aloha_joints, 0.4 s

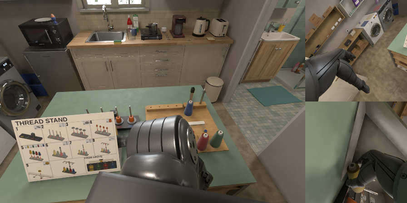R joints -25 10 36 89 96 -28 -152, 346 -500 27, 57 -65 -50, 77 64 3, 35, tips 13 7 104, 13 71 105, 5 37 63, -8 34 55, -18 32 50. L joints -20 138 54 114 108 -70 61, 447 159 581, 0 0 -100, -100 0 0, 81, tips 13 10 103, 18 -89 104, 3 -90 105, -11 -90 102, -24 -88 86. Torso joints 931. Base. Head -80 42. Camera 66 -82 728, 13 -73 -67, -98 -17 0
[-0.342, 2.401, 0.945, 1.991, 1.889, -1.228, 1.062, 1.00, 0.013, 0.010, 0.103, 0.018, -0.089, 0.104, 0.003, -0.090, 0.105, -0.011, -0.090, 0.102, -0.024, -0.088, 0.086, -0.439, 0.170, 0.622, 1.546, 1.669, -0.480, -2.646, 0.43, 0.013, 0.007, 0.104, 0.013, 0.071, 0.105, 0.005, 0.037, 0.063, -0.008, 0.034, 0.055, -0.018, 0.032, 0.050, 0.931, 0.000, 0.000, 0.000, -1.397, 0.734]

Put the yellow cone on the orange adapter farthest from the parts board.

[-0.342, 2.401, 0.946, 1.991, 1.889, -1.228, 1.062, 1.00, 0.013, 0.010, 0.103, 0.018, -0.089, 0.104, 0.003, -0.090, 0.105, -0.011, -0.090, 0.102, -0.024, -0.088, 0.086, -0.437, 0.168, 0.621, 1.544, 1.669, -0.480, -2.648, 0.33, 0.013, 0.013, 0.104, 0.013, 0.065, 0.105, 0.005, 0.037, 0.063, -0.008, 0.033, 0.055, -0.018, 0.032, 0.050, 0.931, 0.000, 0.000, 0.000, -1.397, 0.734]
